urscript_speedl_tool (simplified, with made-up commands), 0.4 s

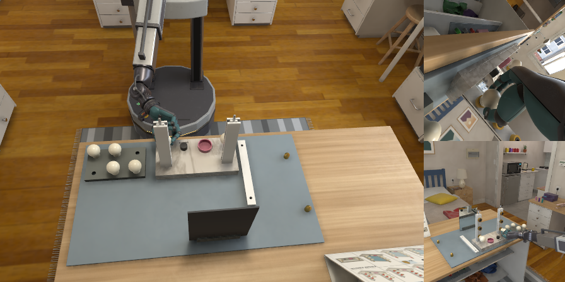R -123 884 596, 5 -6 -100, 97 24 3, 38, tips 14 17 122, 24 70 123, 6 70 123, -9 31 76, -18 32 67. Base. Camera 973, 4 83 56, 100 -5 0

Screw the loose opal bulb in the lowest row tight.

speedl(in_tool([-0.006, 0.000, 0.001, 0.08, 0.11, 1.70]), a=5)
rq_move(193)
set_thumb([0.004, 0.015, -0.004])
set_index([-0.002, -0.011, -0.003])
set_middle([0.000, -0.009, -0.003])
set_ring([0.001, -0.003, -0.012])
set_little([0.002, -0.003, -0.013])
set_base([0.000, 0.000, 0.000])
